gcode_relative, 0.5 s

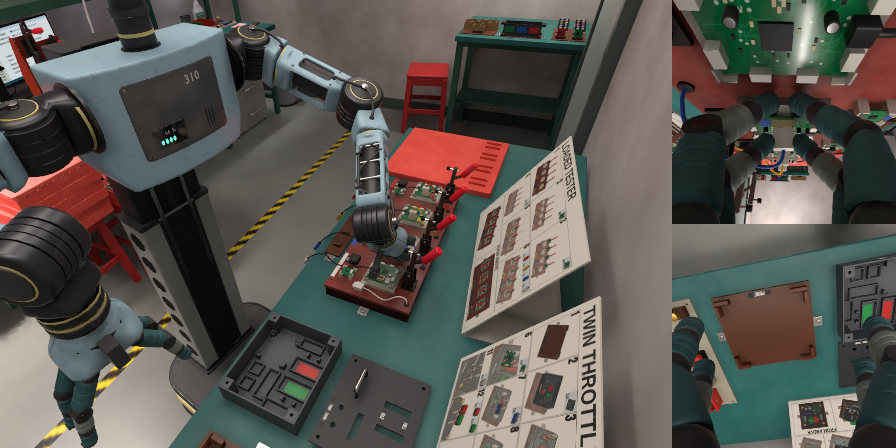R 417 -361 258, 0 0 -100, 0 100 0, 112, tips 19 -66 131, 19 66 131, -19 66 131, -19 -66 131. L 475 213 64, -9 60 -79, -99 -17 -1, 5, tips 19 11 131, 19 -11 131, -19 -14 132, -19 14 131. Base. Camera 787 -400 707, -48 60 -64, 81 59 -5

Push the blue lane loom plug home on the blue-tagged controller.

T1 G91 G1 X0.7 Y0.6 Z-0.1
T2 G91 G1 X0.8 Y-1.7 Z4.5 A-1.8 B-0.3 C0.0 S26.8
T2 M100 (thumb) 0.0 11.3 0.4
T2 M100 (index) 0.0 -10.9 0.0
T2 M100 (middle) 0.0 -14.7 4.7
T2 M100 (ring) 0.0 14.8 4.8
